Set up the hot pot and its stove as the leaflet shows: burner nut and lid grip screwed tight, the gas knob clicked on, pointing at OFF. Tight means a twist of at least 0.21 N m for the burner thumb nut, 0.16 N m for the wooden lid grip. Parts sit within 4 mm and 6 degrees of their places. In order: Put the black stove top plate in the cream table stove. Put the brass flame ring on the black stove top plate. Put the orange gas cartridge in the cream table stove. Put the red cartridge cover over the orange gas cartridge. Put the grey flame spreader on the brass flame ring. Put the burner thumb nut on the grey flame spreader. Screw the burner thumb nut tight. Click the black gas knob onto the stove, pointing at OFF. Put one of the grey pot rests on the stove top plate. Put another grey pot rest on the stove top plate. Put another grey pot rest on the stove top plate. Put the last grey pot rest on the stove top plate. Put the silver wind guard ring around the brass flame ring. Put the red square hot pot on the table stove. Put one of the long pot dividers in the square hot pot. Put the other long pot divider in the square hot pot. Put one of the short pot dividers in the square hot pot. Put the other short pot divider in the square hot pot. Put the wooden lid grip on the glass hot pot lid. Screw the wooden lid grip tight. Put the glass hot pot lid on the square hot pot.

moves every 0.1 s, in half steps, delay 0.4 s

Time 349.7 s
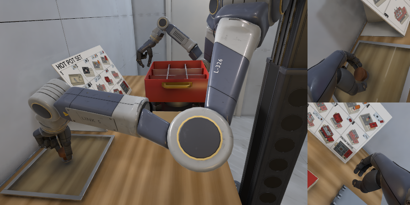C526 R483563507500600500400500494014t515532625i524561626m506561625r490540566l478539560e564560489 L426588357500600500587500451043t515482624i524424625m506424626r490460566l478460559e516548308

L501500498498394499500t500495500i500505500m500506500
L501502498498392499500e440492560
L503502500498394499500i500505500
L501500498497394498500t500501500i500505500m500506500
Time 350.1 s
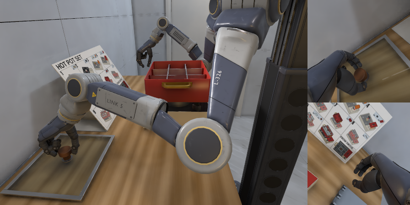C526 R483563507500600500400500494014t515532625i524561626m506561625r490540566l478539560e564560489 L426588358500600501599500516043t515482624i524424625m506424626r490460566l479461559e517555319

L503500500497414498500i500505500m500506500
L504498501498456499500i500505500m500501500
L504500501500508497500t501499500i500501500m500502499e498496493
L504500501500562497500t501492499i500503499m500505498r500500499
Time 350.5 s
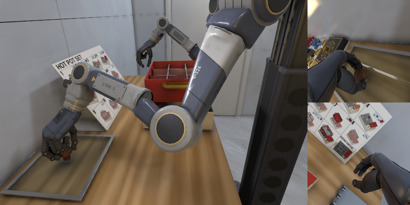C526 R483563507500600500400500494014t515532625i524561626m506561625r490540566l478539560e564560489 L426588357499600500549500587034t514480624i524431626m506430626r490460566l479461559e504552333

L506500499501596498500t501486498i499506498m500508497r500500497l500500497
L504500501500606500500e567522438
L503500500500606500500t499486497i499508498m499509497r500500497
L503500500500606500500t499485497r500500497l501499498e548500443
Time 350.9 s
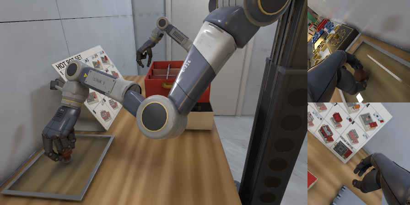C526 R483563507500600500400500494014t515532625i524561626m506561625r490540566l478539560e564560489 L426588357500600500558500581033t515480624i524432626m506431626r490460566l479461559e504552333

L503500500500606500500t499484496i499509498m499510497r500500497l501499498
L501500498500602500500r500500497l501499498
L502500497502598501500r500500497l500500498
L502502497503596500500
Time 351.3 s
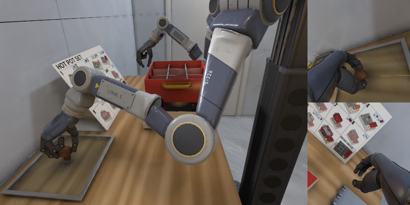C526 R483563507500600500400500494014t515532625i524561626m506561625r490540566l478539560e564560489 L426588358500600499600500503031t516478624i524433625m506432626r491460562l479460556e517555320

L501502496501596498500r500499497l500500498
L501502496501598498500
L499502494501602498500
L499502494500604500500r499499499l500499499e414440525
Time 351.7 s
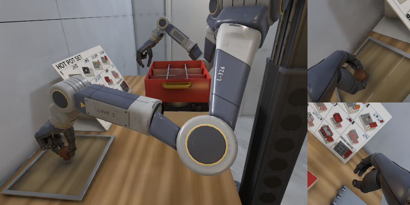C526 R483563507500600500400500494014t515532625i524561626m506561625r490540566l478539560e564560489 L426588358500600499581500441030t516478624i524433625m506432626r491460559l479460553e516548309

L498500496500600500500
L498500496501566498500
L498498499503524500500t497484497r500499499
hold
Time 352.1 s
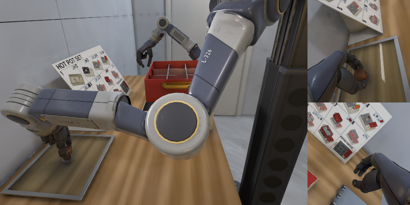C526 R483563507500600500400500494014t515532625i524561626m506561625r490540566l478539560e564560489 L427588358500600499517499401030t516478624i524433625m506432626r491459557l479459552e501537310

L501500498500500500500
Lt498487497i499507498m501507497r500499499
Lt500495499i500503499m500503499r500499500
Lt501501500i500499500m500499500r500501500
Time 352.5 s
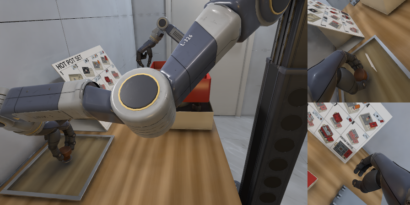C526 R483563507500600500400500494014t515532625i524561626m506561625r490540566l478539560e564560489 L426588358499600501488500401030t516478624i524433625m506432626r490458556l479458551e494532315

Lt501502500i500498500m499498500r500501500
Lt500503500i500497500m500497500
Lt500504500i500496500m500496500
Lt499505500i499492500m500494500r500501504l500501503
Lt499501500i499494500
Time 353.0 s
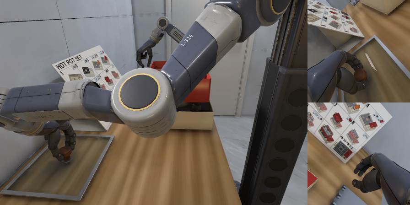C526 R483563507500600500400500494014t515532625i524561626m506561625r490540566l478539560e564560489 L426588358499600500487500401033t516479624i525432625m506431626r490458556l479458551e493532315

Li499497500m500498500r500501507l501503504
Ll500501505
L503498500500496500500r500500504
L503500500498460499500
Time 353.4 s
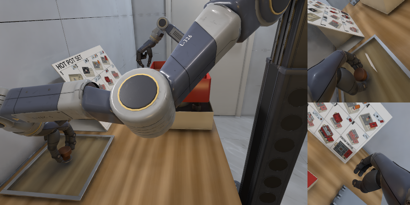C526 R483563507500600500400500494014t515532625i524561626m506561625r490540566l478539560e564560489 L426589357500600500488500401043t516483625i524426626m506425626r490459558l478459553e493532315

L503500500498416499500r500500502l500500502e570544457
L504498498500400500500
L503496500500402503500
L502498501500404503500l501500500
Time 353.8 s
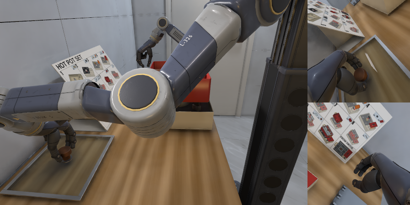C526 R483563507500600500400500494014t515532625i524561626m506561625r490540566l478539560e564560489 L426588358500600500493500400043t515482624i523424625m506424626r490460564l478461558e497534313

L500498503500406500500
L500498503500408500500
L502498501502406501500e519534532
L503500500500402500500
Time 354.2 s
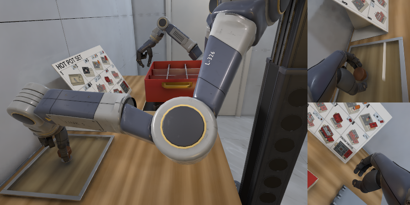C526 R483563507500600500400500494014t515532625i524561626m506561625r490540566l478539560e564560489 L426588357500600499562499422043t515482624i523424625m506424626r490460566l478461560e513545307

L503500500498398499500
L501500498498394499500t500495500i500505500m501506500e460512560
L501502498498394499500
L501502498498394499500t500495500i500505500m500506500e430484563
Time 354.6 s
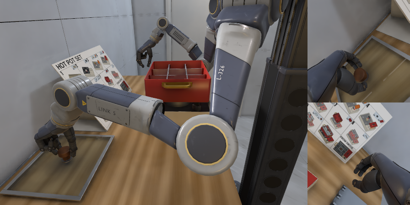C526 R483563507500600500400500494014t515532625i524561626m506561625r490540566l478539560e564560489 L426588358500600501598500482043t515482624i523424625m506424626r490460566l479461559e518553314

L503502500497392498500t500495500i500505500
L504498501497406498500t500501500i500505500m500501499
L504498501498448499500t500499500i500501500m500502499
L504500501498496499500t501493499i500503499m500506498r500500499
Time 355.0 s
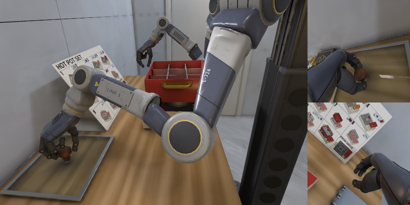C526 R483563507500600500400500494014t515532625i524561626m506561625r490540566l478539560e564560489 L426588358500600501581500559035t515479625i523428626m507429626r490460566l479461559e508553327

L504500498500552497500t501485497i499506498m500509497r500500497l500500497e528510463
L504500498501592498500t502482496i499509498m500511497
L503500500500604500500t500483496i499509498r500500497e567522435
L503500500500606500500t500483496i499510498r500500497l501500498
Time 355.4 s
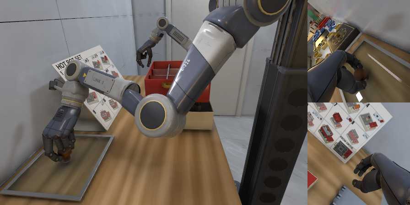C526 R483564507500600500400500494014t515532625i524561626m506561625r490540566l478539560e564560489 L426588358499600500540500591034t515479625i524430626m506429626r490460566l479461559e500550336

L503500500500608500500l501499498e552502441
L504500501500606500500t499483496r500500497l501499498
L503500500502602501500i499509498r500500497l500500498e515472444
L503500500503598500500
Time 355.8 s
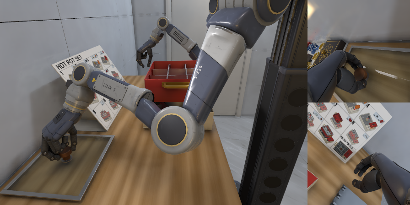C526 R483563507500600500400500494014t515532625i524561626m506561625r490540566l478539560e564560489 L426588357500600500593500537031t516477625i524431625m507431626r491460562l479461556e513555322

L503500500501596498500t500482495r499499498l500500498
L501502498500594500500
L501502498500594500500
L501500498501596498500r500499499l500499499
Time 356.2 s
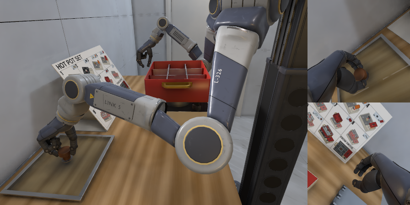C526 R483563507500600500400500494014t515532625i524561626m506561625r490540566l478539560e564560489 L426588358500600499592500461030t515477625i524432625m507431626r491460559l479460554e517549310

L501502498501600498500
L501502498501604498500
L500500500503582500500t500491498i499504499m500505498
L500498500503538500500t499500500i500501500m500501500r500501500l500501500
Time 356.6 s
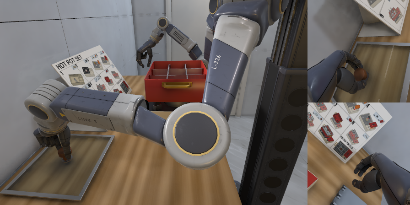C526 R483563507500600500400500494014t515532625i524561626m506561625r490540566l478539560e564560489 L426588358500600499551499414030t515477624i524432625m507431626r490459558l479460552e507540307

L500498500500510500500t499501500i500498500m500498500
Lt499502500i500497500m500497500
Lt499503500i500496500m500496500
Lt500505500i500494500m500494500r500500502l501500502
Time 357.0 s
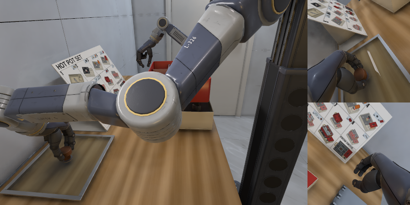C526 R483563507500600500400500494014t515532625i524561626m506561625r490540566l478539560e564560489 L426588358500600501488501401032t516478624i524431626m507431625r490459557l478459552e494532315

Lt500503500m500496500r500499505l500500503
L503498500i499497500r500500505l500501503
Ll500501505
Lr500500502
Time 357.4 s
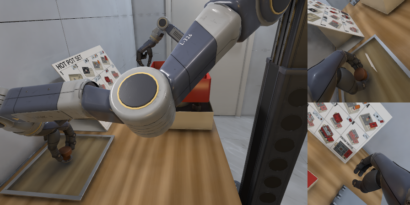C526 R483563507500600500400500494014t515532625i524561626m506561625r490540566l478539560e564560489 L426588357500600500487500401038t515480625i525428626m507427626r490460557l478460552e493531315

L503500500500476500500r500500502l501500504e519508482
L503500500498432499500r500500502
L504500498500404500500r500500502
L504498501502398501500r500500502
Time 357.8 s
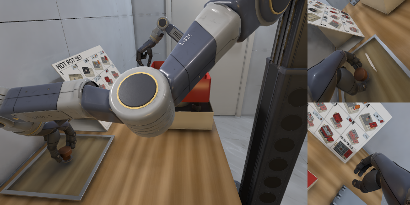C526 R483563507500600500400500494014t515532625i524561626m506561625r490540566l478539560e564560489 L426588357500600500488500401044t515483624i524424626m507424626r490460562l478461557e493531315

L503498502502400501500e570556497
L502498501500404500500
L499498502500406500500
L500498500499406502500
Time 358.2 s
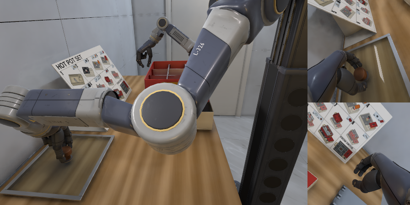C526 R483563507500600500400500494014t515532625i524561626m506561625r490540566l478539560e564560489 L426589357500600499549499413044t515483624i524424626m507424626r490460565l479461559e509541307

L503498500499404502500
L503498500498400499500
L500502500498394499500t500496500i500504500m500504500
L500502500498392499500t500495500i500506500m500506500e447500558
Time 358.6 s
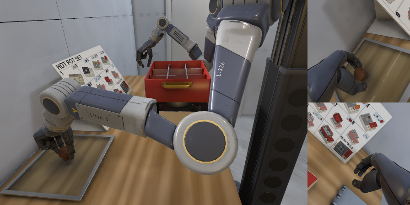C526 R483563507500600500400500494014t515532625i524561626m506561625r490540566l478539560e564560489 L426589358500600500595500468044t515483624i524424626m507424626r490460566l479461559e518551312

L503502500498394499500t500495500
L502500497498394499500t500495500i500506500m500506500
L503500500497398498500t500501500i500506500m500501500e427468567
L504498501497434498500i500506500
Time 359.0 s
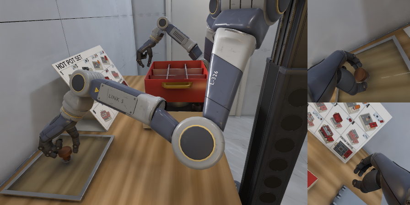C526 R483563507500600500400500494014t515532625i524561626m506561625r490540566l478539560e564560489 L426588358500600501593500536040t515481624i524426626m507426626r490460566l479461559e513555324

L504500501498480499500t501493499i500502499m499504499
L506500499500536497500t501487498i499505498m499508498r500500497l500500498
L506500499500582497500t501481496i499508497m499510497e550522447
L504500498500602500500i498509498l501500497
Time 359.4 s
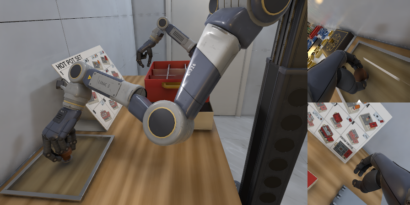C526 R483563507500600500400500494014t515532625i524561626m506561625r490540566l478539560e564560489 L426588358499600500544500590034t515479625i524432626m507429626r490460566l479461559e500551336

L504500498500608500500t499482495i498510497m500510496r500500497e566516439
L503500500500608500500l501499498
L501500498500606500500r500500497l500500498
L501500498500604500500e519478442
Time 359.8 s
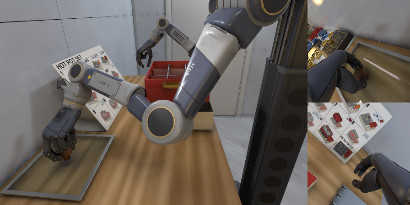C526 R483563507500600500400500494014t515532625i524561626m506561625r490540566l478539560e564560489 L426588358500600500579500561030t517477625i524432625m506431626r490460563l479461557e510555328

L502500497500600500500t499482496i499509498r500500497l500500498
L502500497501596498500
L501500496501594498500
L501500496502596501500t498482495m500509497r499499498l500499498
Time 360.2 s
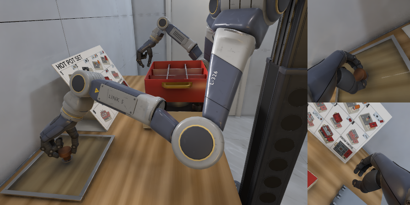C526 R483563507500600500400500494014t515532625i524561626m506561625r490540566l478539560e564560489 L426589358500600499600500494030t516477624i523433625m506431625r491460560l479460555e518553315

L501500496502598501500
L498500496501602498500
L498500496501606498500
L497500498502590501500r500498499l500499499
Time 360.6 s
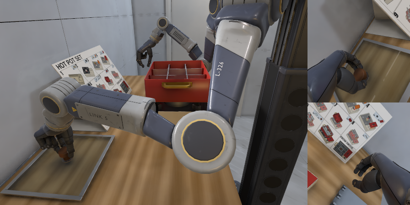C526 R483563507500600500400500494014t515532625i524561626m506561625r490540566l478539560e564560489 L427589358501600499570499428030t516477624i524433625m506431625r491460558l479460553e512544308

L498498499502548501500
hold
hold
Lt498485497i499508499m500508498
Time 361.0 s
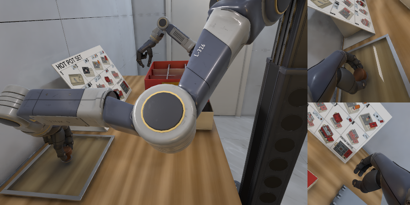C526 R483563507500600500400500494014t515532625i524561626m506561625r490540566l478539560e564560489 L426589357500600499494499400030t516477624i524433625m506431625r490459557l478459552e495533314

Lt499494499i500503499m500504499
Lt500501500i500499500m500499500
Lt500502500i500498500m500498500
Lt500503500i500497500m500497500
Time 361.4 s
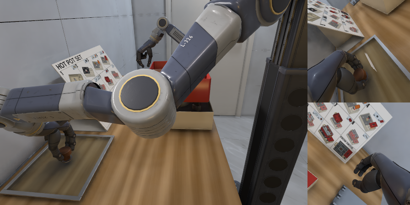C526 R483563507500600500400500494014t515532625i524561626m506561625r490540566l478539560e564560489 L426589357500600500488500401030t515477624i524433625m506431625r490457556l478458551e494532315

Lt500504500i500496500m500496500
Lt500504500i499493500m500495500r500501504l501502502
Lt500502500i499495500l501503503
Lr500502507l501502506
Ll500500504
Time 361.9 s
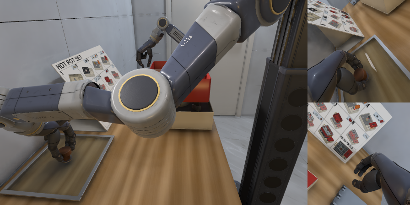C526 R483563507500600500400500494014t515532625i524561626m506561625r490540566l478539560e564560489 L426589357500600500488500401037t515480624i524429625m506428626r490457556l478458551e493532315

L503498500500498500500r500500504l500500503
L503500500500464500500r500500502l500500502e528516476
L503502500500420500500r500500502
L504500498500402500500l500500502
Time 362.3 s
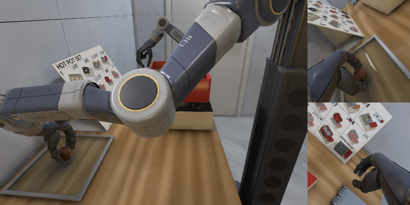C526 R483563507500600500400500494014t515532625i524561626m506561625r490540566l478539560e564560489 L426589357500600500488500401044t515483624i523424626m506424626r490459562l479461556e493532315

L503496500502402501500r500500502e574544475
L502496501502404501500
L502498504500406500500
L502500504500408500500
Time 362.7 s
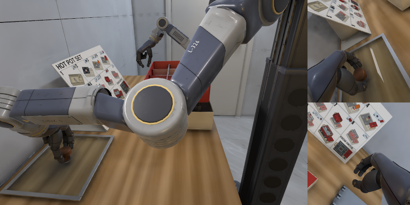C526 R483563507500600500400500494014t515532625i524561626m506561625r490540566l478539560e564560489 L426589357500600499536499407044t515483624i523424625m506424626r490459565l478461558e506540309

L502498501500408500500r500501500
L501498498500406500500
L501500498498402499500e485526554
L501502498498396499500t500496500i500504500m500505500
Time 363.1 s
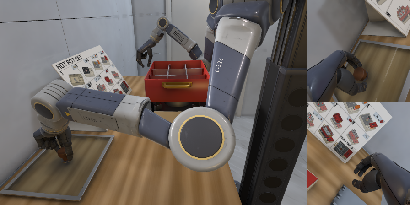C526 R483563507500600500400500494014t515532625i524561626m506561625r490540566l478539560e564560489 L426589358500600500585500447044t515483624i523424625m506424626r490459566l478461559e517548309

L501502498497392500500t500495500i500505500m500506500e446500559
L503502500498392499500t500495500i500505500
L503500500498392499500t500496500i500505500m500506500
L503500500497400498500t500496500i500505500m500501500e428470569
